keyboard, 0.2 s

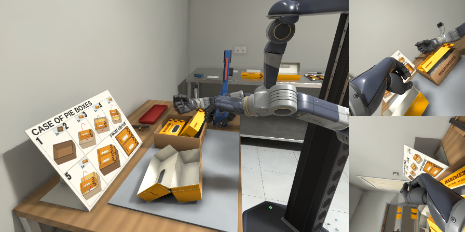R 14 289 867, -13 -49 -86, -97 23 2, 0, tips 35 65 102, 20 42 64, 6 40 64, -10 37 59, -22 37 55. L 139 302 656, -38 87 33, 66 50 -56, 12, tips 15 -33 124, 21 -60 125, 4 -60 125, -12 -61 121, -28 -62 109. Base. Camera 514, -1 39 92, 100 2 0

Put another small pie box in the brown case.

R> d10 r31 k2 e1 j3 L> x1
